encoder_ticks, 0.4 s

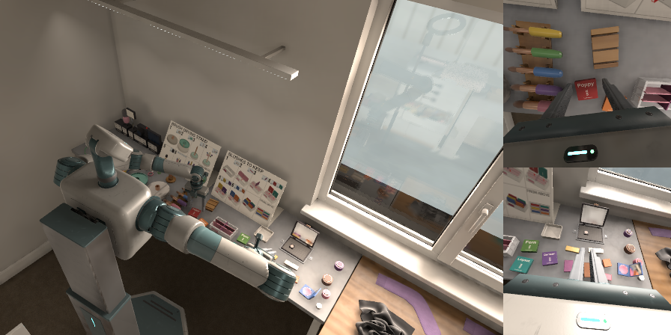R joints 46 94 -98 133 -15 -50 -76, 437 -535 186, 74 -19 -65, -17 -98 8, 13. L joints 60 12 -86 79 61 -81 -106, 594 4 41, 0 0 -100, 11 -99 0, 74. Torso joints 825. Base. Camera -531 -797 1560, 69 30 -65, 47 -88 9
2570,3121,933,3560,1883,1474,1180,13,2727,2190,1064,2944,2746,1123,841,74,825,0,0,2048

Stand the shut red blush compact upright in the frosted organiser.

2570,3121,933,3560,1882,1475,1181,13,2707,2182,1058,2910,2732,1149,834,74,825,0,0,2048
